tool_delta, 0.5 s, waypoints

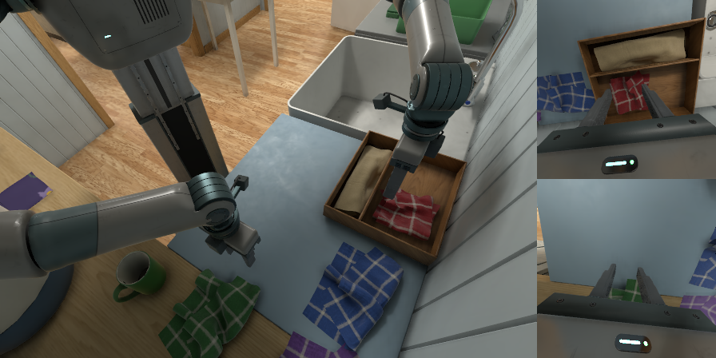R -135 623 233, 0 100 0, 83 0 -55, 49. L 244 547 369, 0 100 0, 56 0 83, 70. Base. Camera 669, -9 81 59, 99 11 0

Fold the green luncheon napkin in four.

R450480439500500500500 L554437471500500516500 B500500500
